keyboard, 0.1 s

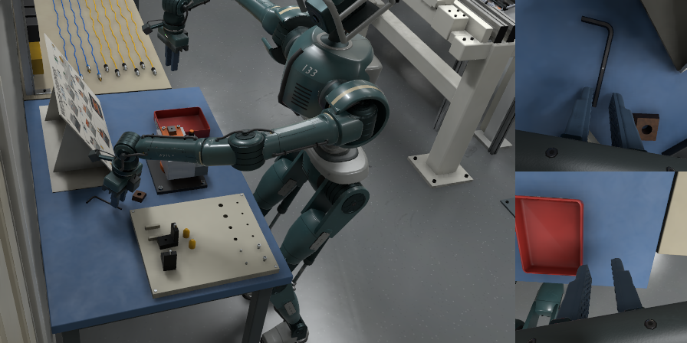R -144 991 1641, -1 100 -1, -60 0 80, 24. L -231 1146 1160, -16 98 8, 44 0 90, 20. Base. Camera 1155, 9 65 76, 99 -13 0

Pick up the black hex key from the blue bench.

-
